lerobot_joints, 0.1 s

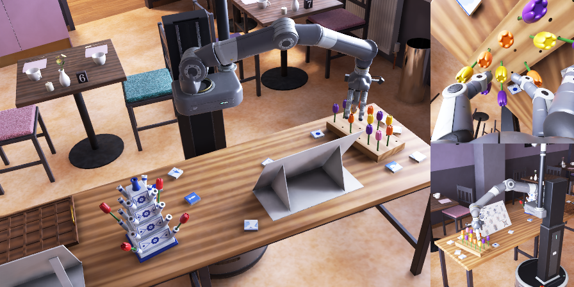R joints -73 68 25 53 -45 78 99, 129 709 146, -4 -7 -100, 89 -46 0, 38, tips 0 -32 176, 30 125 157, 0 29 178, -30 124 157. Torso joints 816. Base. Camera 1730 -144 1296, -79 9 -60, 19 98 -10
{"j1.pos": -73.0, "j2.pos": 68.5, "j3.pos": 24.6, "j4.pos": 53.2, "j5.pos": -45.5, "j6.pos": 78.5, "j7.pos": 99.3, "grip.pos": 25, "thumb_x.pos": 0.0, "thumb_y.pos": -32.3, "thumb_z.pos": 176.0, "index_x.pos": 30.3, "index_y.pos": 124.6, "index_z.pos": 157.1, "middle_x.pos": 0.0, "middle_y.pos": 29.0, "middle_z.pos": 178.2, "ring_x.pos": -30.3, "ring_y.pos": 124.3, "ring_z.pos": 156.7, "t1.pos": 816.1, "forward.pos": 0.0, "left.pos": 0.0, "turn_left.pos": 0.0}

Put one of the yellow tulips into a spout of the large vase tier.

{"j1.pos": -73.1, "j2.pos": 69.5, "j3.pos": 24.3, "j4.pos": 53.0, "j5.pos": -45.2, "j6.pos": 77.2, "j7.pos": 99.7, "grip.pos": 18, "thumb_x.pos": 0.0, "thumb_y.pos": -26.6, "thumb_z.pos": 176.1, "index_x.pos": 30.3, "index_y.pos": 124.8, "index_z.pos": 157.2, "middle_x.pos": 0.0, "middle_y.pos": 23.9, "middle_z.pos": 178.2, "ring_x.pos": -30.3, "ring_y.pos": 123.8, "ring_z.pos": 157.5, "t1.pos": 816.2, "forward.pos": 0.0, "left.pos": 0.0, "turn_left.pos": 0.0}
